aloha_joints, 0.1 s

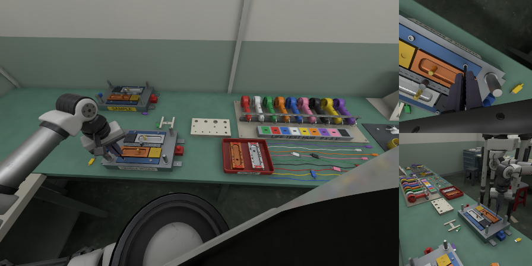R joints -84 92 83 122 84 94 123, 615 152 106, 0 -1 -100, -30 95 -1, 4. Torso joints 598. Base. Head -22 52. Camera 240 -28 583, 57 -23 -79, -38 -93 0
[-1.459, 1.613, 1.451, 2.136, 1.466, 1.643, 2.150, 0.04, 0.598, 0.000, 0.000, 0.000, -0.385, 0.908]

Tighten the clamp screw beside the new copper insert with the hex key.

[-1.457, 1.625, 1.444, 2.133, 1.450, 1.650, 2.071, 0.00, 0.598, 0.000, 0.000, 0.000, -0.386, 0.907]
